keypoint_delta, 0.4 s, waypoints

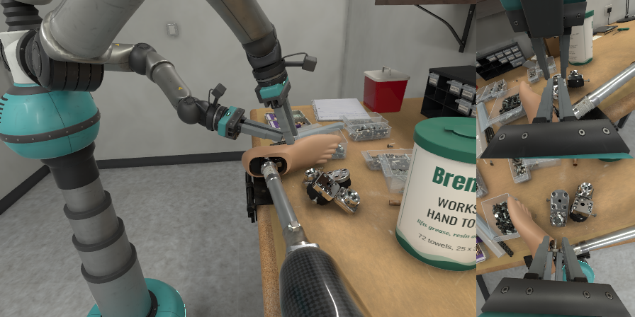R 103 272 630, 29 95 8, -37 19 -91, 26. L 73 275 642, 92 23 -31, -36 19 -91, 8. Camera 1311, -3 46 89, 100 8 0

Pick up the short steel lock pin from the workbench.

R513502489520498524481506449 L462493519503490500498493485
